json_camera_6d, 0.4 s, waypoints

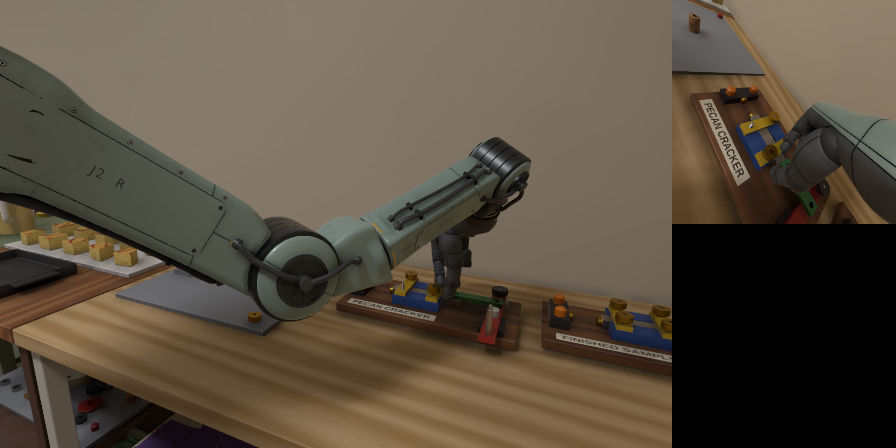R 206 112 756, -1 97 24, -5 -24 97, 15, tips 20 32 148, 20 81 150, 8 52 89, -13 48 80. Base. Camera 362, 0 -97 -24
{"arm": {"position": [0.206, 0.112, 0.756], "rotation": [-0.999, 0.004, -0.052, -0.051, -0.242, 0.969], "gripper": 0.015, "thumb": [0.020, 0.032, 0.148], "index": [0.020, 0.081, 0.150], "middle": [0.008, 0.052, 0.089], "ring": [-0.013, 0.048, 0.080]}, "base": [0.000, 0.000, 0.000]}

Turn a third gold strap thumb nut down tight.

{"arm": {"position": [0.164, 0.112, 0.749], "rotation": [-0.999, 0.010, -0.048, -0.050, -0.242, 0.969], "gripper": 0.015, "thumb": [0.020, 0.032, 0.148], "index": [0.020, 0.080, 0.150], "middle": [0.008, 0.052, 0.090], "ring": [-0.013, 0.048, 0.080]}, "base": [0.000, 0.000, -0.001]}
